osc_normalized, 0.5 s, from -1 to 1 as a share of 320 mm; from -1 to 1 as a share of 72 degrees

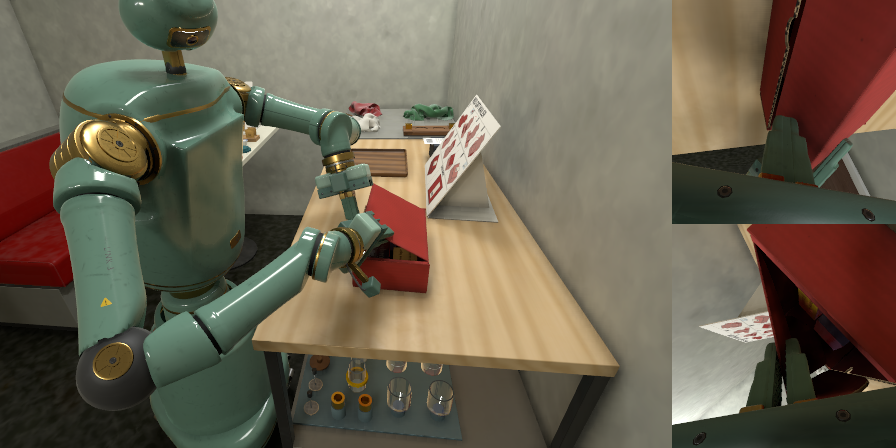R 529 -76 919, 49 82 -30, -50 -2 -87, 6. L 464 -45 920, 28 -38 -88, 95 -2 31, 0. Base. Camera 545 -696 1300, -16 85 -50, 99 16 -4

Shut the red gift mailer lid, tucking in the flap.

[-0.012, 0.001, -0.030, 0.003, -0.086, 0.002, 1.00, -0.047, 0.005, 0.016, 0.000, 0.000, 0.000, 1.00, 0.000, 0.000, 0.000]
